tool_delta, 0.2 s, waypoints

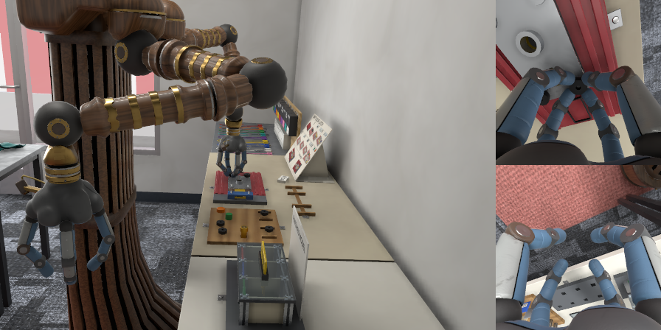R -325 445 728, 0 100 0, 93 0 37, 60, tips 0 -40 179, 40 0 179, 0 40 179, -40 0 179. L -42 589 1816, 1 100 0, -90 1 -43, 23, tips 0 21 178, 21 0 178, 0 -21 178, -21 0 178. Base. Camera 644, 2 29 96, 100 -5 0

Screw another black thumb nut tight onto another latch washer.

R500500500500500500499t500500500i500500501m500500501r500500501 L500500498500500545485t500488494i481502489m501517490r520497488 B500500500
